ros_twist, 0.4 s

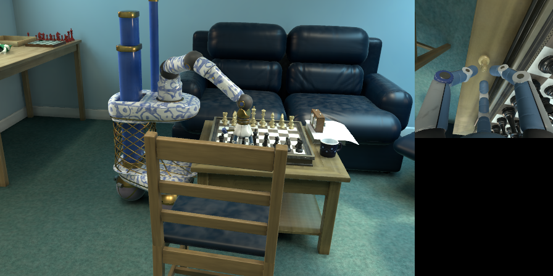R 485 -400 78, 0 0 -100, 23 97 0, 25, tips 0 -21 147, 17 10 147, -18 11 147. Base. Camera 471 -2176 839, -8 93 -36, 99 10 3

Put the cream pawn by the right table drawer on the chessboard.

twist: {linear: {x: 0.002, y: 0.002, z: -0.052}, angular: {x: 0.00, y: 0.00, z: 0.00}}
gripper: {position: 0.026}
thumb: {thumb_x: 0.000, thumb_y: 0.003, thumb_z: 0.001}
index: {index_x: 0.000, index_y: 0.000, index_z: 0.000}
middle: {middle_x: 0.000, middle_y: 0.000, middle_z: 0.000}
cmd_vel: {linear: {x: 0.000, y: 0.000}, angular: {z: 0.000}}
